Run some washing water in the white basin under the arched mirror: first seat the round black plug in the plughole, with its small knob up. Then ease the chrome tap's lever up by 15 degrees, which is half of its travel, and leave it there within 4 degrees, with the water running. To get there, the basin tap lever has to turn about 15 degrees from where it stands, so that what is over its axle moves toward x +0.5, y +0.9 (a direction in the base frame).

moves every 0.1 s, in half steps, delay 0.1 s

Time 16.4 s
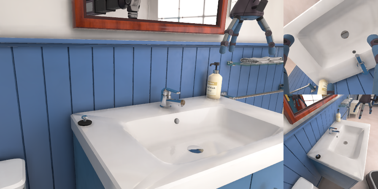C514 R577506421500600500415500553142t500418647i571541647m429541647e585444397

hold
R494500500t500506500i495497500m505497500
R483500499500502500500t500512500i490494500m510494500
R458500501500504500500t500511500i490494500m510494500
R433500502500506500500t500509499i491495499m509495499
R406500502500506500500t500506500i491495500m509495500
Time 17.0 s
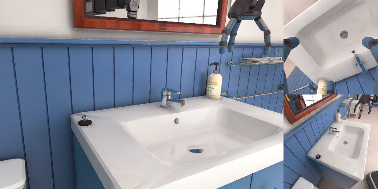C514 R575506421500600500416500554126t500429647i561535647m439535647e583444397

R387500504500508500500t500505500i490495500m510495500
R375500504500510500500t500506500i490494500m510494500
R370500504500512500500t500507500i490494500m510494500
R370500504500510500500t500508500i490494500m510494500
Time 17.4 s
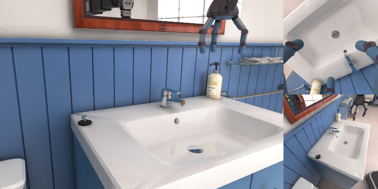C514 R557506421500600500418500558103t500437647i550529647m450529647e567444398

R370500504501510502500t500508500i490494500m510494500
R370500504501510502500t500508500i490494500m510494500
R370500504501510502500t500508500i490494500m510494500
R370500504500510500500t500508500i489494500m511494500
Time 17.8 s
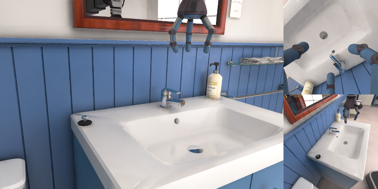C514 R534506422500600500422500563078t500447647i538522647m462522647e546444400

R370500504500510500500t500511500i495497500m505497500
R372500503500512500500t500512500i495497500m505497500
R372500503501512502500t500512500
R370500504499510503500t500503499i493496498m507496498
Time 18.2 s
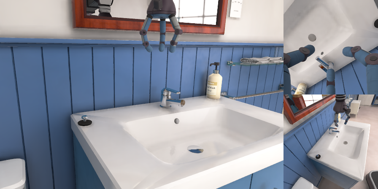C514 R511506423501600500426500568056t500459647i529517647m471517647e526444402

R370500504499510503500t500512496i482490493m518490493
R370500504500510500500t500502499i499499499m501499499
R370500504500510500500t500509499i494497498m506497498
R370500504500510500500t500498502i510506503m490506503
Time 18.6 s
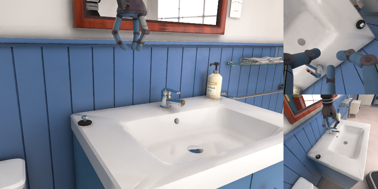C514 R489506424500600500431500572031t500470644i518510643m482510643e505444405

R372500503501510502500
R379500503501510502500
R389500504501510502500
R412500502500508500500
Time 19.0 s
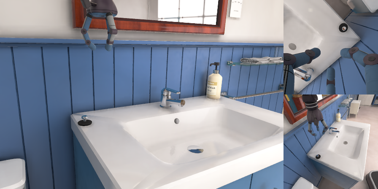C514 R467506424500600500435500576045t500469646i526515646m474515646e484444406

R437500502
R464500500500502500500
hold
hold
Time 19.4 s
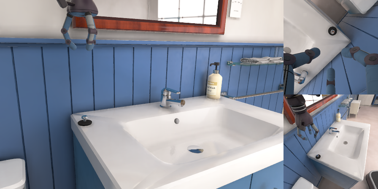C514 R454506425500600500438500579047t500469646i527516646m473516646e471444407

hold
hold
R501506502e501506502
R500516500e501518502
R500532500e501532502
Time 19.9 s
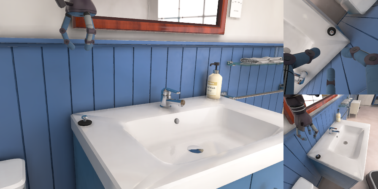C514 R453506425500600500438500579047t500469646i527516646m473516646e471444407

R502544499e500544500
R502556499e500552500
R502566499e500554500
R500568500e501556502
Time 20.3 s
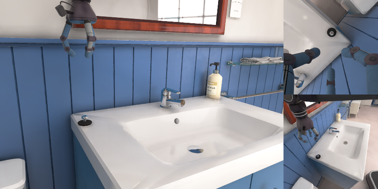C514 R453513425500600500438500579047t500469646i527516646m473516646e471451407

R500568500e501556502
R500568500e501556502
R500570500e500556500
R500568500e500556500
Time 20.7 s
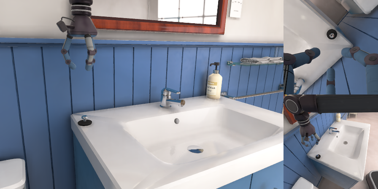C514 R453523425500600500438500579047t500469646i527516646m473516646e471461407

R500568500e500556500
R500570500e500556500
R500568500e500556500
R500568500e500556500
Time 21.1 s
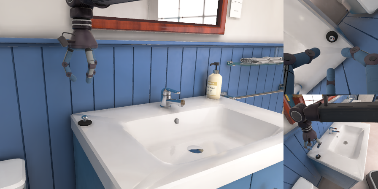C514 R453533425500600500438500579047t500469646i527516646m473516646e471471407

R500568500e500556500
R500568500e500556500
R502568499e500556500
R502568499e500556500
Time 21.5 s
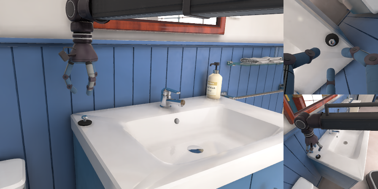C514 R453543425500600500438500579047t500469646i527516646m473516646e471481407

R502562499e500556500
R500552500e501554502
R500538500e501538502
hold
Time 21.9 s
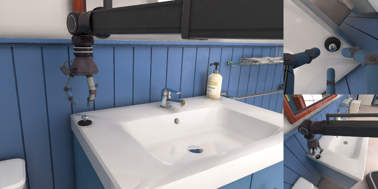C514 R453553425500600500438500579047t500469646i527516646m473516646e471491407

hold
hold
R500500500
R500510500e500512500
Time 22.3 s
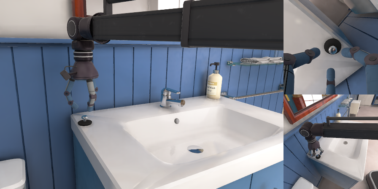C514 R453555425500600500438500579047t500469646i527516646m473516646e471493407

R500528500e500528500
R500544500e500544500
R500552500e500552500
R500548500e501548502
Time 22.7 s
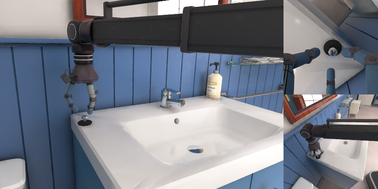C514 R453559425500600500438500579047t500469646i527516646m473516646e471497407

R500530500e501532502
hold
hold
hold
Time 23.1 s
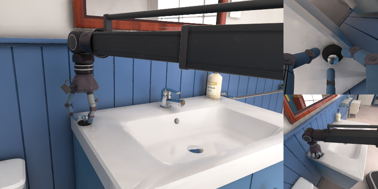C514 R453565425500600500438500579047t500469646i527516646m473516646e471503407

R496500501t500503500i498498500m502498500
R492500503t500505500i497498500m503498500
R492500503
Rt500505500i497498500m503498500
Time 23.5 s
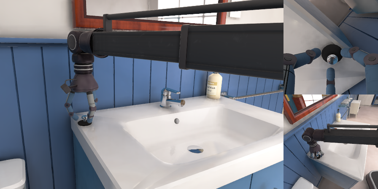C514 R453565425500600500438500579045t500470646i526515646m473515646e471503408

Rt500504500i497498500m503498500
Rt500504500i497498500m503498500
Rt500504500i497498500m503498500
Rt500504500i497498500m503498500
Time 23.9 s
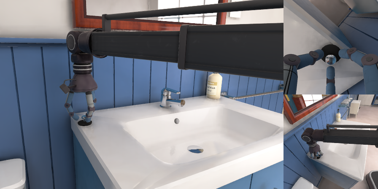C514 R452565425500600500438500579034t500477646i522513646m478513646e470503408

Rt500504500i497498500m503498500
Rt500504500i497498500m503498500
Rt500504500i497498500m503498500
Rt500505500i496498500m504498500
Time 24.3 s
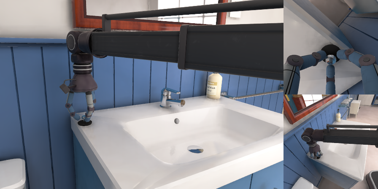C514 R452565425500600500438500579025t500482646i519511646m481511646e470503408

Rt500505500
Rt500505500i496498500m504498500
Rt500503499i497498499m503498499
Rt500508495i489494494m511494494
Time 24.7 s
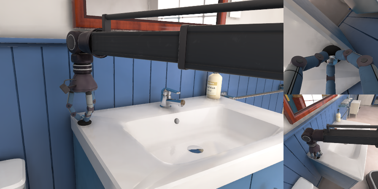C514 R452565425500600500438500579019t500486647i517509647m484509647e470503408

Rt500514492i482489489m518490489
R500498500t500515491i480489488m519489488
R500488500t500514492e500488500
R500472500e500474500
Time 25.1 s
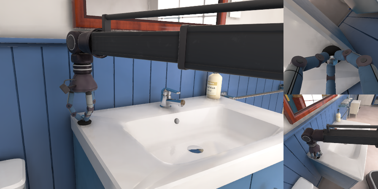C514 R452565425500600500438500579015t500488646i516508646m486509645e470503408

R500458500t500513493e500460500
R502456499e500456500
R502466499e500468500
R500484500
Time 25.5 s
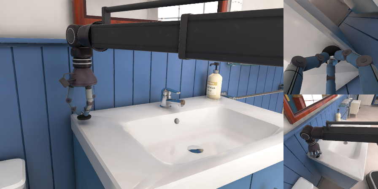C514 R452559425500600500438500579015t500488645i516508646m486509645e470498408

hold
hold
hold
hold
R511500501500502500500
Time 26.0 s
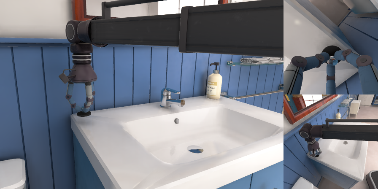C514 R452557425500600500438500579015t500488645i516508646m486509645e470496408

R526500502
R554500505500506500500i479491488
R578500505500508500500
R604500507500510500500
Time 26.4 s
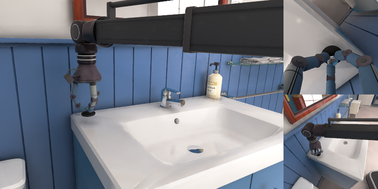C514 R456557426500600500439500579015t500488645i516508646m486509645e473496408

R616500507500512500500
R628500510500512500500
R628500510500512500500t500508496i485493492m512493493
R630500511500512500500
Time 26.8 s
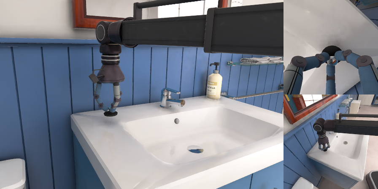C514 R477557427500600500446500584015t500488645i515509646m485508645e491496408

R628500510500514500500
R628500510499514498500
R628500510499514498500
R628500510499512498500
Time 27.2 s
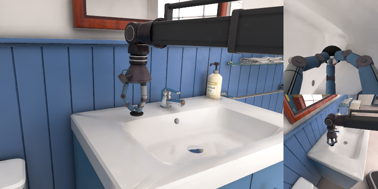C514 R500557429500600500452500588016t500487646i515509646m485508645e512496409

R630500509500512500500
R630500509500512500500
R630500509500512500500
R628500510500512500500
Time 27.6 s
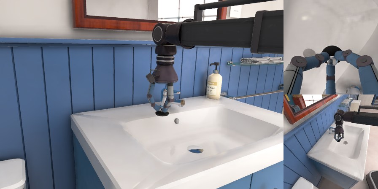C514 R522557430500600500459500591016t500487646i515509646m485508645e533496409

R626500510500514500500
R617500509502512499500
R604500507501512497500
R578500505
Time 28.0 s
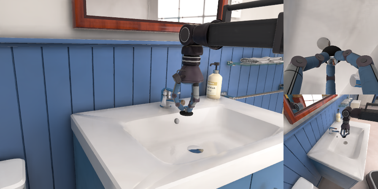C514 R543557432500600500466500594016t500487646i515509646m485508645e553496409

R552500504499506498500
R526500502
hold
hold
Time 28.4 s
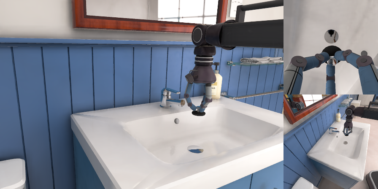C514 R552557432500600500469500595016t500487646i515509646m485508645e562496409

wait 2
R500508500e502508499
R500520500e502522499
R500538500e502538499
R500554500e502548499
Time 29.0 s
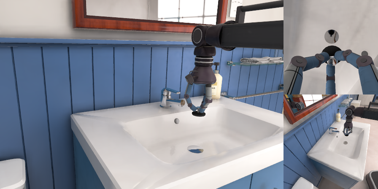C514 R552558432501600500469500595016t500487646i515509646m485508645e562497409

R500566500e502556499
R500568500e502556499
R500568500e502556499
R500568500e502556499
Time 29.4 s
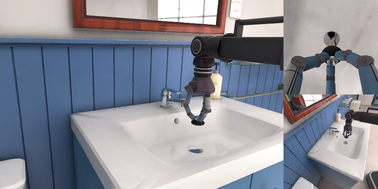C514 R552568432501600500469500595016t500487646i515509646m485508645e562506409

R500568500e502556499
R500568500m513494494e502556499
R500568500e502556499
R500568500e502556499
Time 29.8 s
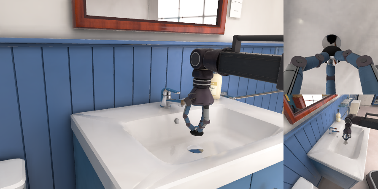C514 R552578432501600500469500595016t500487646i515509646m485508645e562516409

R500562500e502556499
R500550500e502550499
R500532500e502532499
hold
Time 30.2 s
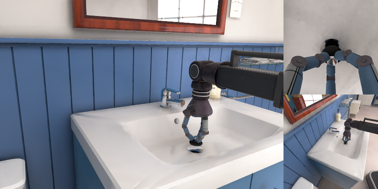C514 R552587432501600500469500595016t500488646i515509646m485509646e562526409

hold
hold
hold
Rt500507496i484494491m513493493
R500502500
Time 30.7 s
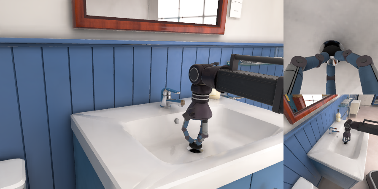C514 R552589432501600500469500595016t500488646i515509646m485509646e562528409

R500506500
R500510500
R500510500
R502510499i486494492m514495493
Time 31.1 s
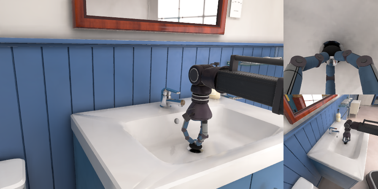C514 R552590432501600500469500595016t500487645i515509645m485508646e562528409

R502508499
R502508499
R500506500t500509497i484493492m515494493
R500498500
